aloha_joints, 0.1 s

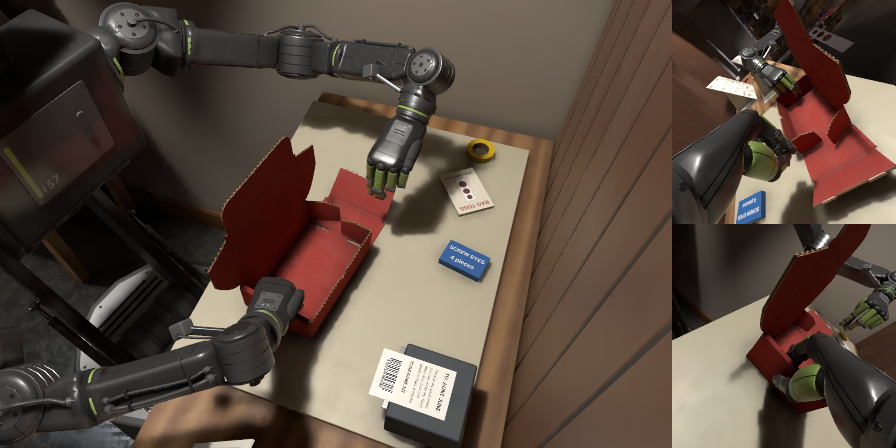R joints 66 18 -66 72 107 -78 -67, 470 21 51, -9 16 -98, -36 91 18, 2, tips 19 43 123, 22 63 125, 6 58 124, -10 43 56, -22 42 51. L joints 57 48 -34 69 108 -96 -72, 509 297 119, 1 -24 -97, -4 97 -24, 0, tips 14 -45 120, 25 -50 126, 4 -49 125, -10 -41 60, -22 -40 55. Torso joints 355. Base. Camera 809 -256 895, -34 47 -81, 84 54 -3
[0.993, 0.840, -0.587, 1.196, 1.885, -1.680, -1.260, 0.00, 0.014, -0.045, 0.120, 0.025, -0.050, 0.126, 0.004, -0.049, 0.125, -0.010, -0.041, 0.060, -0.022, -0.040, 0.055, 1.155, 0.321, -1.148, 1.253, 1.865, -1.361, -1.161, 0.02, 0.019, 0.043, 0.123, 0.022, 0.063, 0.125, 0.006, 0.058, 0.124, -0.010, 0.043, 0.056, -0.022, 0.042, 0.051, 0.355, 0.000, 0.000, 0.000]

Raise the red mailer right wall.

[0.993, 0.840, -0.587, 1.196, 1.885, -1.681, -1.260, 0.00, 0.013, -0.042, 0.122, 0.025, -0.049, 0.126, 0.004, -0.050, 0.126, -0.010, -0.041, 0.060, -0.021, -0.040, 0.055, 1.152, 0.320, -1.150, 1.253, 1.861, -1.359, -1.164, 0.00, 0.019, 0.077, 0.102, 0.020, 0.043, 0.117, 0.005, 0.043, 0.115, -0.010, 0.043, 0.057, -0.022, 0.042, 0.051, 0.355, 0.000, 0.000, 0.000]
